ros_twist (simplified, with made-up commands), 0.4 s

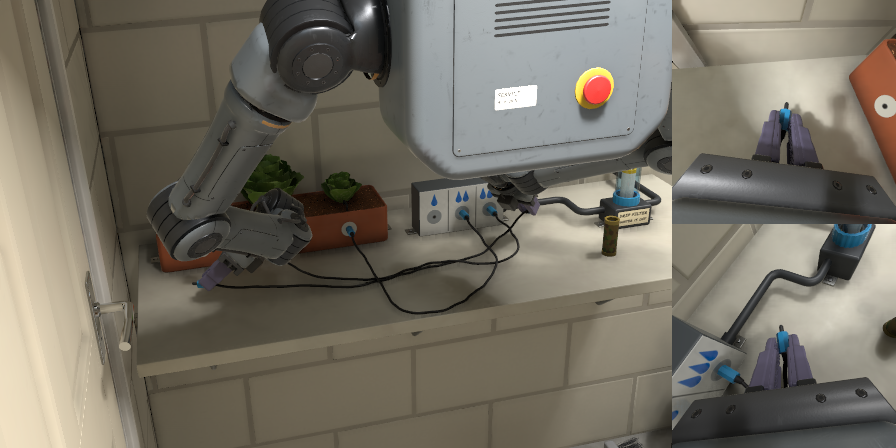R 574 -308 73, 42 -57 -71, -81 -59 0, 14. L 487 393 57, 24 68 -69, 94 -34 0, 14. Base. Camera -895 410 785, 89 -18 -42, -22 -97 -5

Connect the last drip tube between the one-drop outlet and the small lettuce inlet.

right_twist: {linear: {x: -0.018, y: 0.196, z: 0.058}, angular: {x: 0.00, y: 0.00, z: 0.98}}
right_gripper: {position: 0.000}
left_twist: {linear: {x: 0.096, y: 0.006, z: 0.035}, angular: {x: 0.01, y: 0.00, z: -1.14}}
left_gripper: {position: 0.000}
cmd_vel: {linear: {x: 0.000, y: 0.000}, angular: {z: 0.000}}
